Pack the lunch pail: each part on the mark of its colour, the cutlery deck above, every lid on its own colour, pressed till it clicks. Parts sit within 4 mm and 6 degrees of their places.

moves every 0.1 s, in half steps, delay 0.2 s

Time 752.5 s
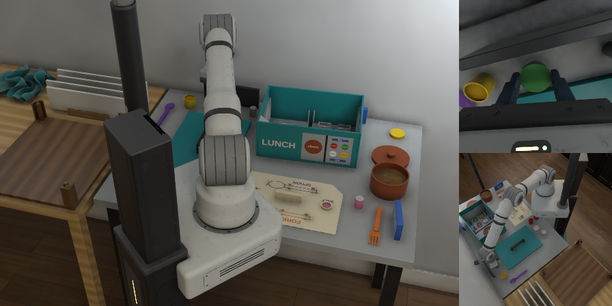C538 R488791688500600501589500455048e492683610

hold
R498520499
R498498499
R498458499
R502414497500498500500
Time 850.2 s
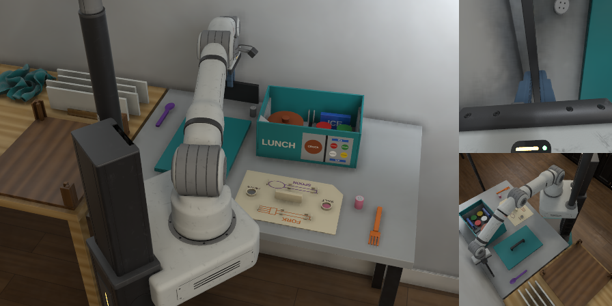C538 R500774697503599511470511405011e491690602

R542372456497532500500
R567388439496548502500
R587410424495558504500
R598430415495560504500
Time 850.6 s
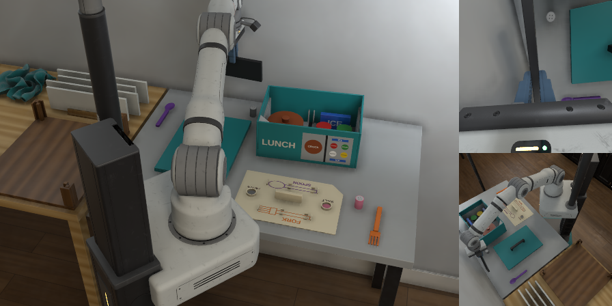C538 R504748693504599510459511409011e492674596

R604450407495560504500
R606464403495560504500
R606480401495562504500
R607492399495562504500
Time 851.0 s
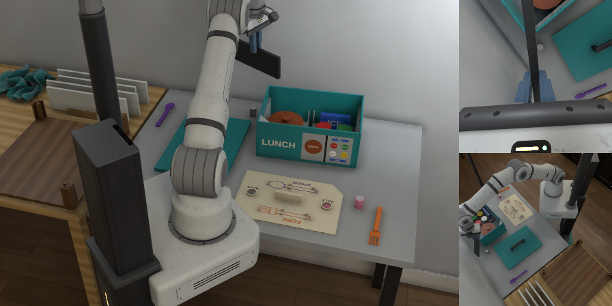C538 R523733676504600505426506433011e501657584

R609508400497560505500
R606520403498558503500
R596542411498550503500
R581556425499538502500
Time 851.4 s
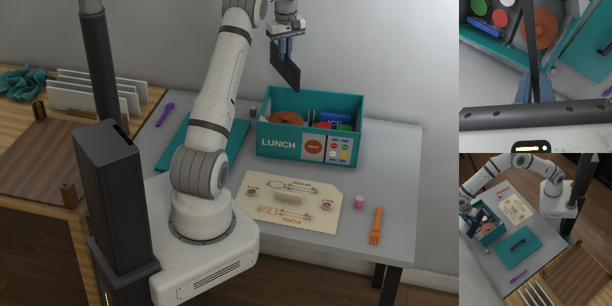C538 R546731656502600501404502471011e510647573

R553560449499520502500
R527552475
R507530493
R501510498
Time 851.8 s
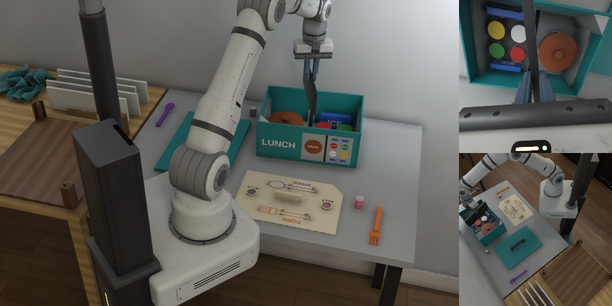C538 R562740642500600500400500497011e519646567

hold
hold
hold
hold
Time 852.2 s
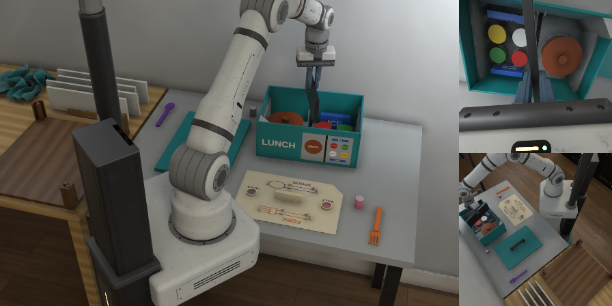C538 R564745640500600500400500498011e520647568

R498506499
R497518498
R497536498500504500500
R497552498501508498500
R500564500503522500500
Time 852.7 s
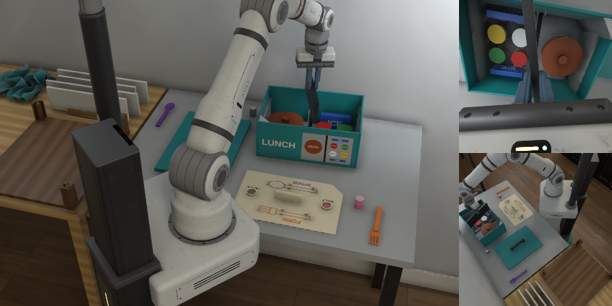C538 R563747640500600500400500498011e520648568

R500566500503532500500
R500560500501532498500
R500550500501522498500
R500530500501512498500
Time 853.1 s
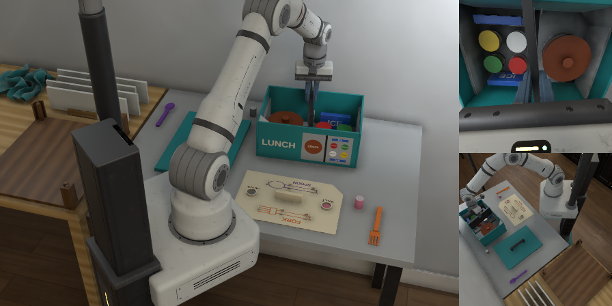C538 R563759640500600501401500512011e522652571

hold
hold
hold
hold
